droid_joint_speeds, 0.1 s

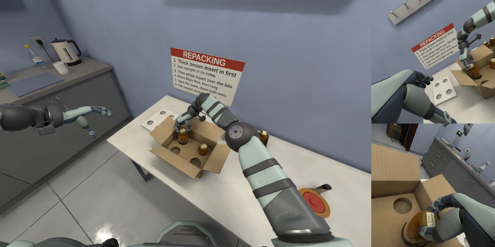R joints 97 -8 50 27 30 -72 -98, 576 39 128, -24 0 -97, 1 100 0, 32, tips 13 16 104, 21 59 105, 5 61 106, -8 36 47. L joints 155 90 55 109 63 -24 -71, 449 338 300, 10 -42 -90, -91 33 -25, 81, tips 13 10 103, 18 -89 104, 3 -89 105, -11 -90 102. Torso joints 713. Base. Head 2 46. Camera 135 6 647, 69 3 -72, 4 -100 0

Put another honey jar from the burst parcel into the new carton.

[0.00, 0.00, 0.00, 0.00, 0.00, 0.00, 0.00, 0.79, 0.000, 0.000, 0.000, 0.000, 0.000, 0.000, 0.000, 0.000, 0.000, 0.000, 0.000, 0.000, 0.00, 0.00, 0.00, 0.00, 0.00, 0.00, 0.00, 0.00, 0.000, 0.000, 0.000, 0.000, 0.000, 0.000, 0.000, 0.000, 0.000, 0.000, 0.000, 0.000, 0.000, 0.000, 0.000, 0.00, 0.00, 0.00]
